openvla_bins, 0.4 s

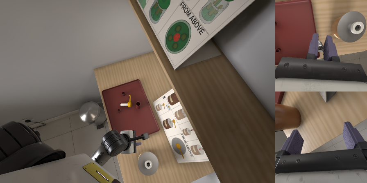R 269 507 639, -27 -30 91, 89 28 36, 94. L -4 249 618, 51 28 81, 5 93 -36, 16. Base. Head 33 69. Camera 893, 0 -36 -93

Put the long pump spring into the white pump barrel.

128 128 128 128 128 128 255 165 186 101 127 146 174 0 128 128 128 128 128
